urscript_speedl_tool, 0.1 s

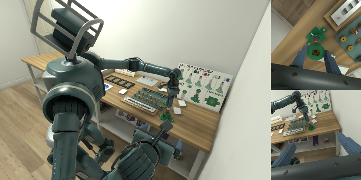R 105 381 343, 44 41 80, 86 7 -51, 110. L 251 569 790, 1 100 0, 3 0 100, 44. Base. Camera 1510, 2 52 85, 100 -4 0

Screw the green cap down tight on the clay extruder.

speedl(in_tool([0.000, 0.000, 0.000, 0.00, 0.00, 0.00]), a=5) # right
rq_move(0) # right
speedl(in_tool([-0.001, -0.004, 0.002, 0.00, -0.03, 0.18]), a=5) # left
rq_move(178) # left
set_base([0.000, 0.000, 0.00])
